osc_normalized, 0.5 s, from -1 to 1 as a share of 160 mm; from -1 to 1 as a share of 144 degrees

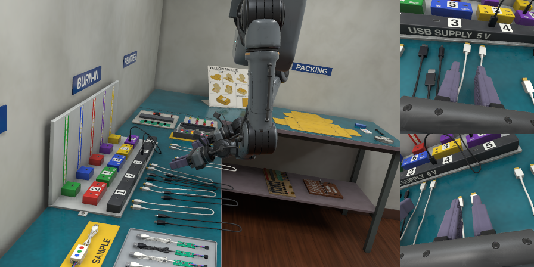R 175 -213 69, 86 4 -50, -2 -99 -12, 20. L 240 -46 39, 85 -15 -50, -18 -98 0, 27. Base. Camera 148 1328 605, 1 -95 -30, -99 -5 14

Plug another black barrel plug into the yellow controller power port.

[0.000, 0.000, 0.000, 0.000, 0.000, 0.000, 0.56, 0.432, -0.065, -0.079, 0.000, -0.001, 0.004, 0.43, 0.000, 0.002, 0.000]
